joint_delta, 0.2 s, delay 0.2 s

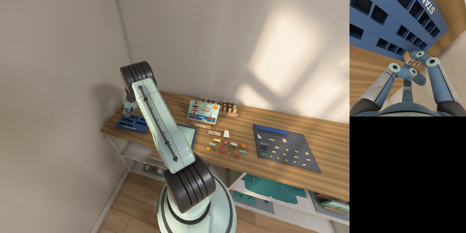R joints 45 54 75 30 40 -73, 511 -425 54, 33 4 -94, 94 11 34, 26, tips 0 28 102, 16 8 150, -15 8 150. Torso joints 314. Base. Head -73 46. Camera -8 133 728, 20 -67 -72, -96 -28 0

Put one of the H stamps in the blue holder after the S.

R500500500500500500509t500500499i507504500m493504500 B500500500 E500500
